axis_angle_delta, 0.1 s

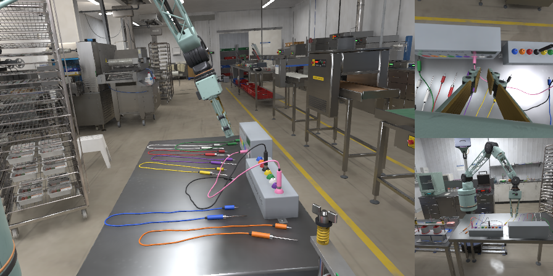R 669 -685 158, -8 -34 -94, -99 13 3, 22. Base. Camera -520 -578 473, 96 -1 -27, -3 -100 -6

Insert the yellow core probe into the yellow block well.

position: -1.4 2.2 0.1; rotation: -0.87 0.35 -0.34 7.4
base: 0.0 0.0 0.0
